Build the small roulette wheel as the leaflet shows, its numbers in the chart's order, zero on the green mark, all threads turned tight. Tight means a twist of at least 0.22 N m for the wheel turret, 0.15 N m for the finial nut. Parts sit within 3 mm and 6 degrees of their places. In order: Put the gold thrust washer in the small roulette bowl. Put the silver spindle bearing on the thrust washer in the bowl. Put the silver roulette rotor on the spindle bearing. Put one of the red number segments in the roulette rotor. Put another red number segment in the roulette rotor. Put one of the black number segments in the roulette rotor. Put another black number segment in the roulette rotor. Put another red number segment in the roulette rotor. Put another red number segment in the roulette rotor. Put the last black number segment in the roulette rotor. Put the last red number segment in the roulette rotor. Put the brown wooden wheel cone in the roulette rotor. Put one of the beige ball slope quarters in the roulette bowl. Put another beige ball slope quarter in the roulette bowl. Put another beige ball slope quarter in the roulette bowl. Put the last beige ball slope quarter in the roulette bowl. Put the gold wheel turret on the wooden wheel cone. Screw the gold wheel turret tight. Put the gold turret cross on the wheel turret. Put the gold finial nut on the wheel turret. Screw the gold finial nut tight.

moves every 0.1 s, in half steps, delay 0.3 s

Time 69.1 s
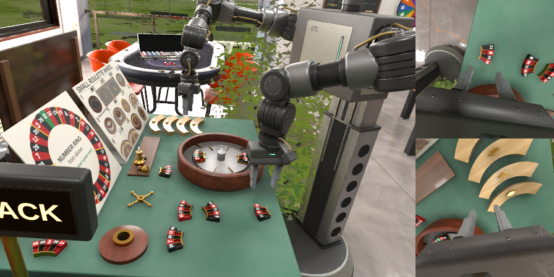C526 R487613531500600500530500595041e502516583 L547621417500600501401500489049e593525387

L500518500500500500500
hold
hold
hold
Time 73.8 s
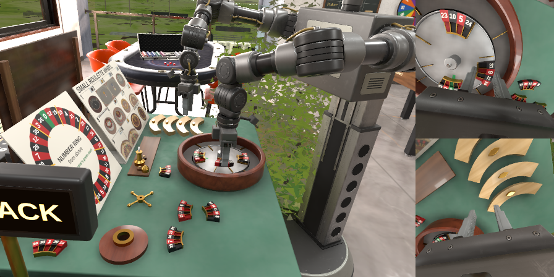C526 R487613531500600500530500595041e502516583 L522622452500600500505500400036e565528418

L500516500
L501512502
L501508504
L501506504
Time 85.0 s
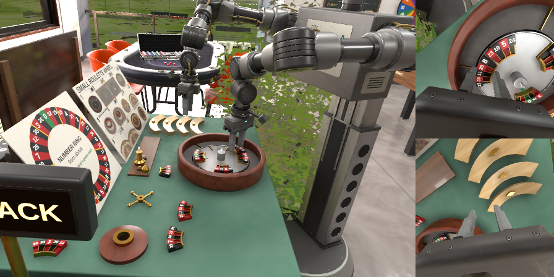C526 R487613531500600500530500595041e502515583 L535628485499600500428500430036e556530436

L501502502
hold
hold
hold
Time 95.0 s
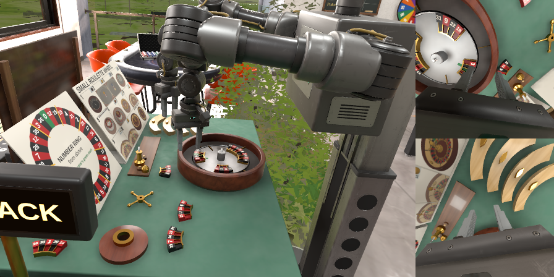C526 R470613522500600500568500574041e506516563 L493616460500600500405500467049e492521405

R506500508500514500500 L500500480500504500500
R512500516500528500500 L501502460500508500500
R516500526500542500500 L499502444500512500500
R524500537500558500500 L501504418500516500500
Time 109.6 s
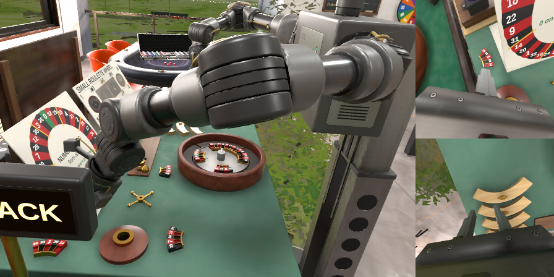C526 R496613565500600500498500400041e538522603 L433614371443582501549533581000e513524336

L463546497500508500500
L457556499500508500500
L457556499501508502500
L462552502e480548531
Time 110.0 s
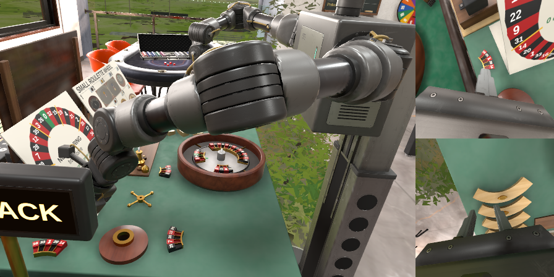C526 R496613565500600500498500400041e538522603 L430617371443582503551533579000e512527337

L471538501e487542524
L481526501e491530519
L488516501e494520512
L494512502e496512508
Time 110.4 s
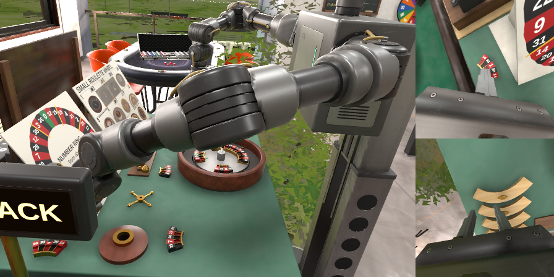C526 R496613565500600500498499400041e538522603 L421628371443582506555532577000e507536343

L500510500e500508503
L502508499e498508501
hold
hold
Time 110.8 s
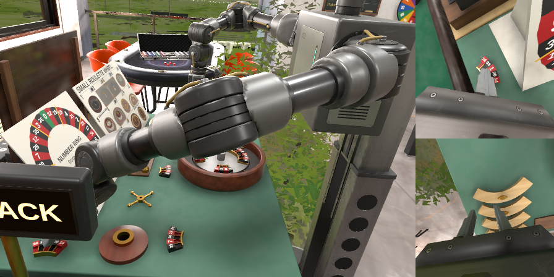C526 R496613565500600500498500400041e538522603 L418633371443582506555533577000e506540346

hold
hold
L501506502
L503510500
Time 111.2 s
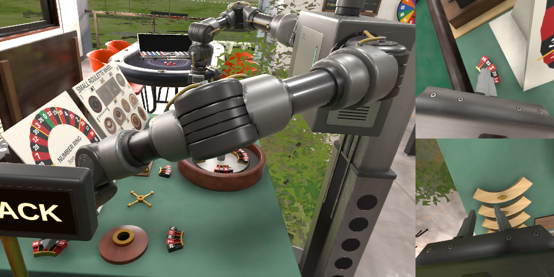C526 R496613565500600500498500400041e538522603 L418633371443582506555533577000e506541346

L503512500
L500510500
L500508500
L500506500
L509506499
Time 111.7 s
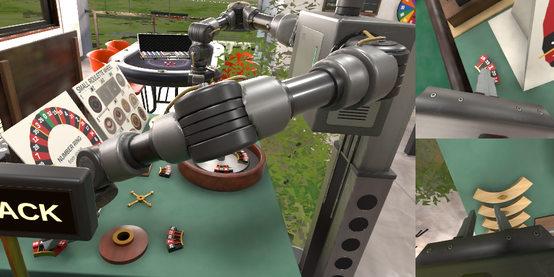C526 R496613565500600500498500400041e538522603 L419635371443582506555533577000e506542346

L522506497499500498500
L539506492
L551506488
L557506487
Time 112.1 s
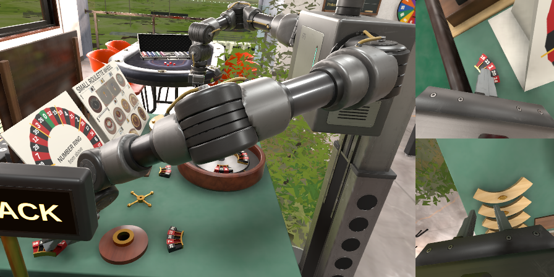C526 R497613565500600499498499400041e538522603 L419636371442582506555533577000e506543346

L557506487
L546506489
L533504491
L518502494
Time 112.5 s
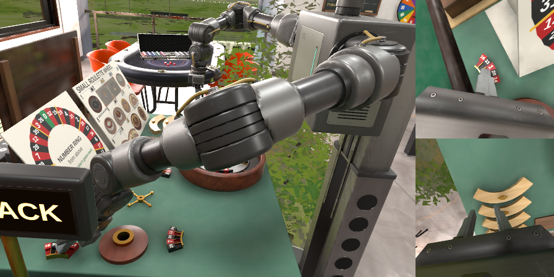C526 R497613565500600499498499400041e538522603 L428636369442582506555533577000e510541339

L508496497
L503488500
L500480500
L500480500
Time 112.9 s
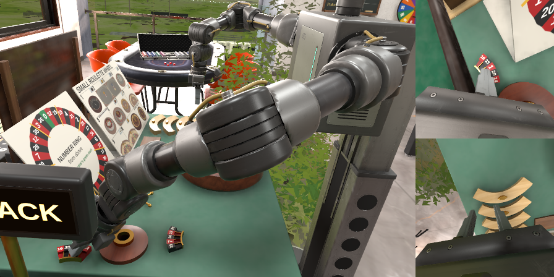C526 R496613565500600499498499400041e538522603 L434636368443582506555533577000e514540334

L500484500
hold
hold
hold
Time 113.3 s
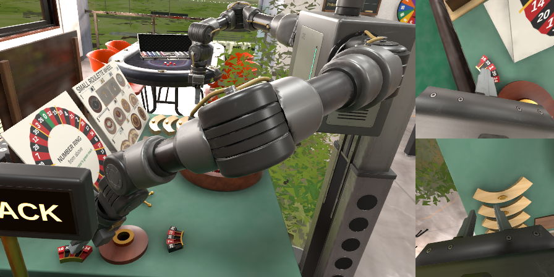C526 R496613565500600500498500400041e538522603 L435633368443582506555533577000e515538333

L500492500500498500540
L500484500500496497540
L499476498499488491540
L499476498498478484532
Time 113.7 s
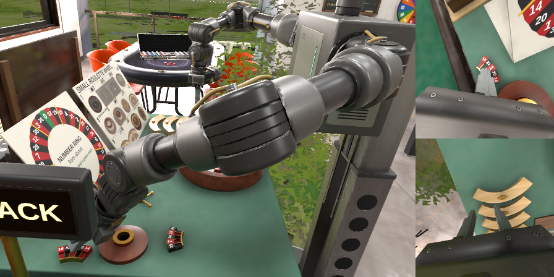C526 R496613565500600500498500400041e538522603 L435632368443582506555533577000e515538333

L497478500500466476500
L497482502504458468500
L496486501507448461500
L500490503510440456500
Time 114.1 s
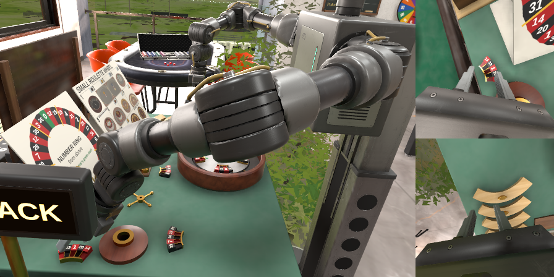C526 R496613565500600500498500400041e538522603 L435628367449586500549529582050e513535335

L499492506513440456500
L500496507515444460500
L500498507517454468500
L500502507515464477500
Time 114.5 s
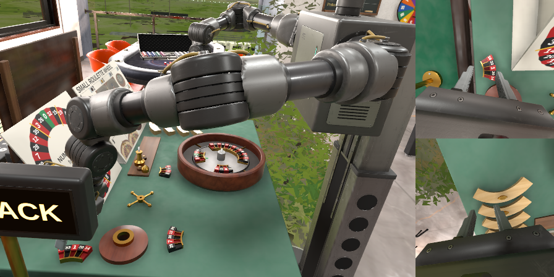C526 R496613565500600500498500400041e538522603 L434625368475597491522514596050e503532349

L501506504510476486500
L500512503506486491500
L498512501
L498512501
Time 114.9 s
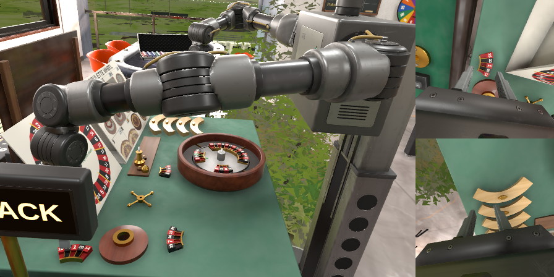C526 R496613565500600500498500400041e538522603 L434625369497600498495501600050e495536369

hold
hold
L499500498
hold
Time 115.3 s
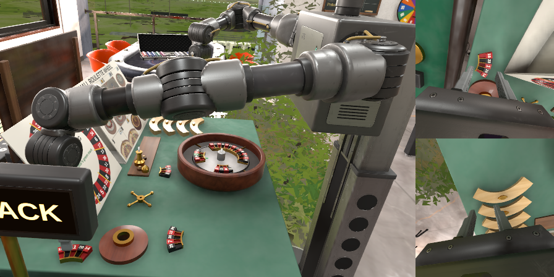C526 R496613565500600499498499400041e538522603 L434627370500600500491500600050e493541379

hold
hold
L500506500
L500514500
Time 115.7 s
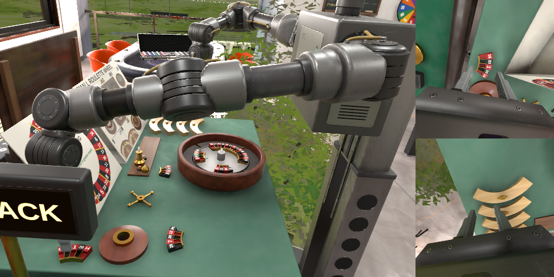C526 R496613565500600500498499400041e538522603 L433627369500600500491500600050e493542380

L500526500502498499500
L499536498
L499540498
L499534498
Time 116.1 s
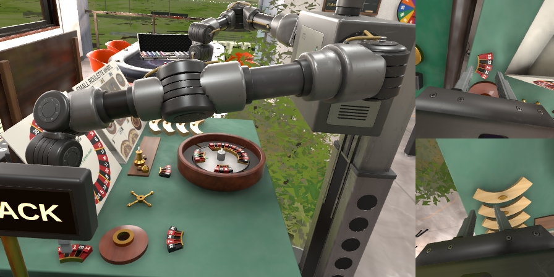C526 R496613565500600500498500400041e538522603 L433629369500600500491500600050e493543380

L499526498
L499516498
hold
hold
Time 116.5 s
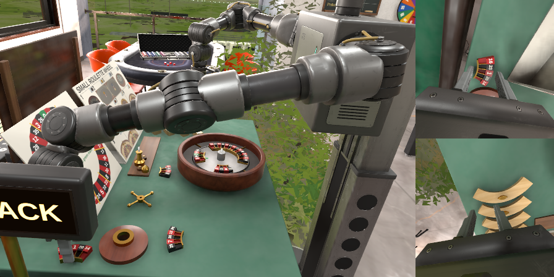C526 R496613565500600500498500400041e538522603 L433636369501600500490500599050e494549383

L500500500
L500500500
hold
L500500500500500500460
L500500500500500500460
L500500500500500500460
L500500500500500500460
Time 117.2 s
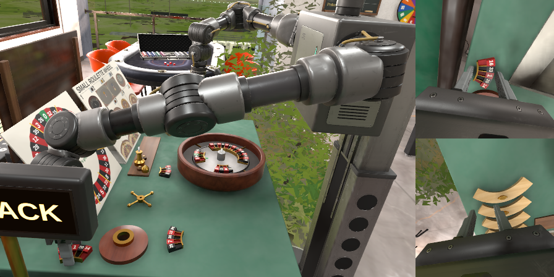C526 R496613565500600500498500400041e538522603 L433638369501600500490500599050e494551384

hold
hold
L500494500
L500486500
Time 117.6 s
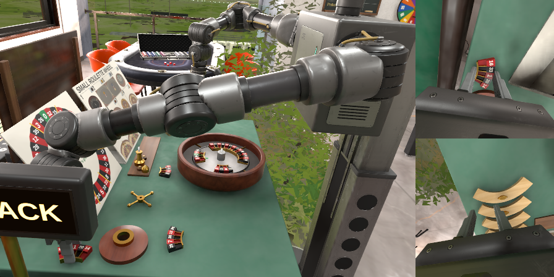C526 R496613565500600500498499400041e538522603 L433638369501600500490500599036e494551384

L501470502
L504452502498502501500
L512442506500506500500
L524436517500514500500
L536436530502524499500e521428399
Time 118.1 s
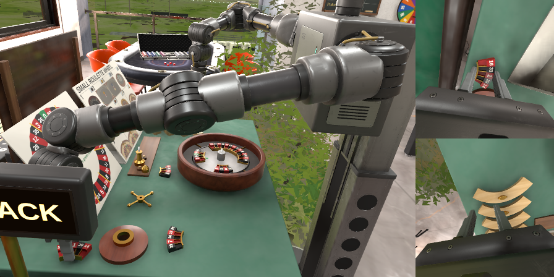C526 R496613565500600500498500400041e538522603 L433636369500600500490500599036e494549383

L551444544500536500500e525432401
L566458558500546500500e527440421
L582474574500554500500e525452438
L596486586502564499500
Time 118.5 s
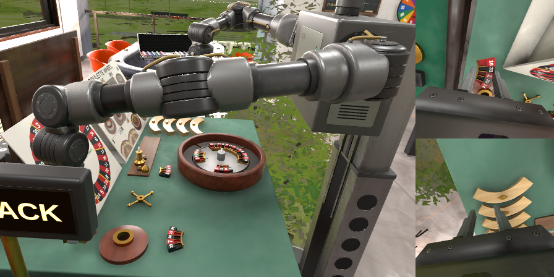C526 R496613565500600499498499400041e538522603 L437624372500600500499500600036e495536369

L607496591500570497500
L608500593500572497500
L608502593500572497500
L607504595500574497500
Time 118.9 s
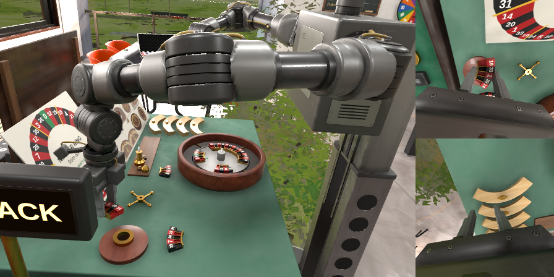C526 R496613565500600499498499400041e538522603 L452617386499600499534501594036e500526356

L607502595500574497500
L609502597500574497500
L609502594500572497500
L609502594500572497500e473482586
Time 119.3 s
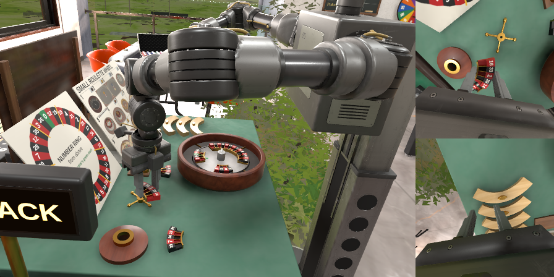C526 R496613565500600500498500400041e538522603 L472617404499600500575501566036e500524356

L607502595500572497500e472470606
L606500594499572498500e476478621
L606500594499572498500e479496623
L608502593500572500500e488506634
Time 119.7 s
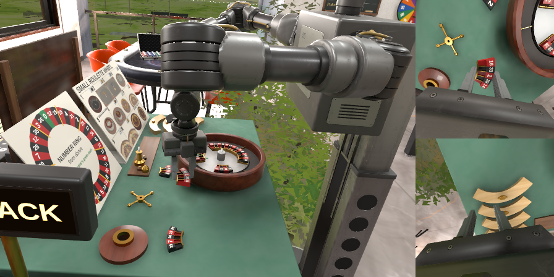C526 R496613565500600500498500400041e538522603 L493617423499600500598501522036e496523368

L602502587502568499500e499508636
L592502581502564499500
L577504570499554498500
L561506555500542500500
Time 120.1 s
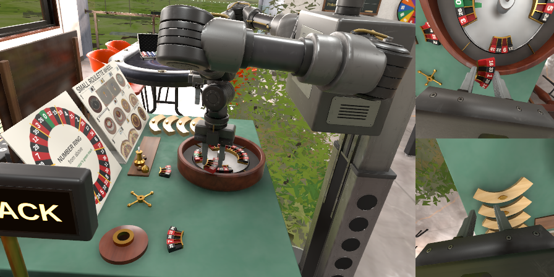C526 R496613565500600500498500400041e538522603 L514617441499600500596501473036e492521393

L545512539500530500500
L529518523502520499500
L515522511
L505518504
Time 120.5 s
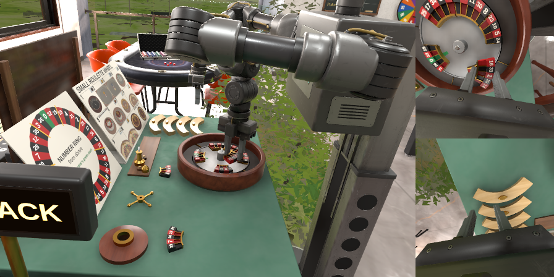C526 R496613565500600499498499400041e538522603 L529618454500600500581500441036e493523416

L500512500500500500500
hold
hold
hold
